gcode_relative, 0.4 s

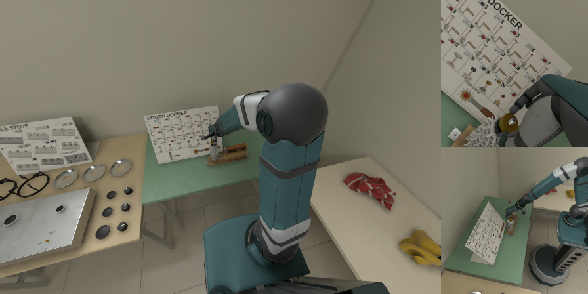R 551 107 188, 0 6 -100, 100 10 1, 21, tips 15 21 124, 16 71 126, 6 44 65. Base. Head -10 50. Camera 16 160 778, 63 -11 -77, -17 -98 0

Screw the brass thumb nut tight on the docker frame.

G91 G1 X-1.9 Y2.2 Z-0.3 A-28.5 B-4.7 C37.2 S20.7
M100 (thumb) -0.1 1.6 0.0
M100 (index) -0.9 1.0 0.0
M100 (middle) 0.0 -1.0 3.5
